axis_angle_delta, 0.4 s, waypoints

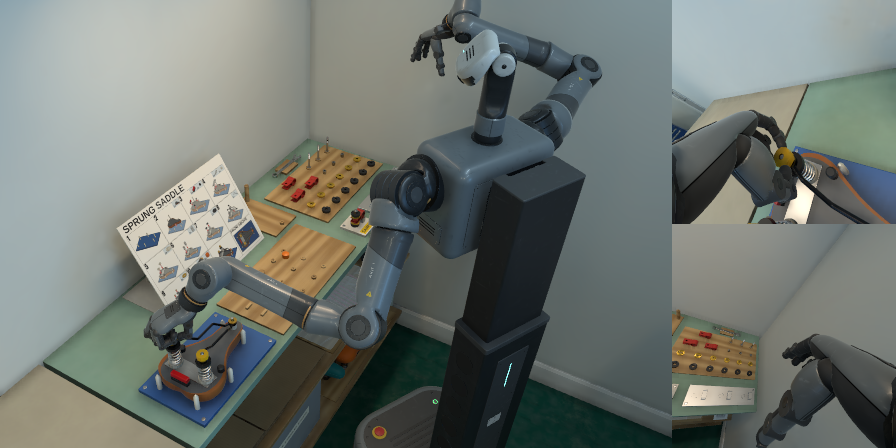R 552 -254 500, 0 0 -100, 100 0 0, 96, tips 17 -13 122, 29 106 123, 6 107 125, -18 107 121. L 248 704 135, 1 -1 -100, -21 -98 1, 11, tips 17 -27 107, 26 -66 108, 6 -44 73, -13 -40 65. Base. Camera -789 953 1287, 65 -44 -62, -54 -84 3

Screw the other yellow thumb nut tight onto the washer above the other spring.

right position: -0.1 0.0 0.1; rotation: 0.08 -1.00 -0.06 0.1
left position: 0.2 0.3 0.0; rotation: 0.00 0.00 -1.00 48.4; gripper: 0.0; thumb: 0.1 -0.8 -0.2; index: -0.1 0.8 -0.2; middle: 0.0 0.0 -0.4; ring: 0.0 0.0 -0.4
base: 0.0 0.0 0.0
